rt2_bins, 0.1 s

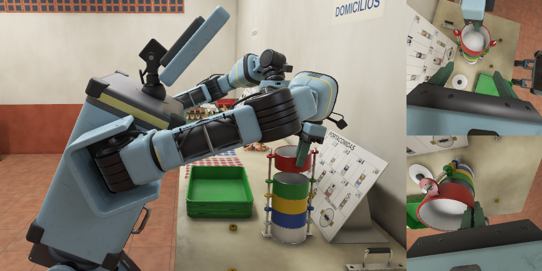R 528 -67 271, -20 0 -98, 4 -100 0, 4. L 517 111 372, 1 -53 -85, -100 -1 0, 90. Base. Camera 189 -928 580, 7 97 -25, 100 -7 0

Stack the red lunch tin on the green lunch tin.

0 128 128 129 128 129 127 255 128 128 128 128 128 128 46 128 128 128
